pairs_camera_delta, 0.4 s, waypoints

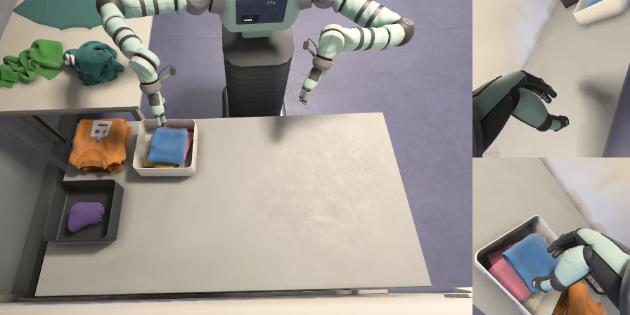R -254 -146 1020, 1 28 96, 10 95 -28, 48, tips 13 9 104, 18 70 105, 3 70 106. L 250 -225 1041, 3 42 91, 47 -81 36, 36, tips 13 -15 105, 18 -64 105, 3 -63 105. Base. Camera 1797, -3 -42 -91

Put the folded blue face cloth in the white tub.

R: position x=+5 y=-1 z=-13 rotation rx=+3.1 ry=-0.4 rz=+0.0 grip=+1 thumb thumb_x=+0 thumb_y=+0 thumb_z=+0 index index_x=+0 index_y=+0 index_z=+0 middle middle_x=+0 middle_y=+0 middle_z=+0 | L: position x=+0 y=+0 z=+0 rotation rx=+0.0 ry=-0.1 rz=+0.0 grip=+1 thumb thumb_x=+0 thumb_y=+0 thumb_z=+0 index index_x=+0 index_y=-1 index_z=+0 middle middle_x=+0 middle_y=+0 middle_z=+0 | base forward=+0 left=+0 turn_left=+0.0
